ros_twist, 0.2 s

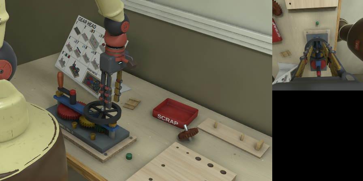R 446 -69 203, 0 2 -100, -99 12 1, 42. Base. Camera -412 -665 823, 76 44 -48, 54 -84 8

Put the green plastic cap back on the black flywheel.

twist: {linear: {x: -0.029, y: -0.207, z: -0.081}, angular: {x: 0.00, y: 0.00, z: 0.00}}
gripper: {position: 0.042}
cmd_vel: {linear: {x: 0.000, y: 0.000}, angular: {z: 0.00}}
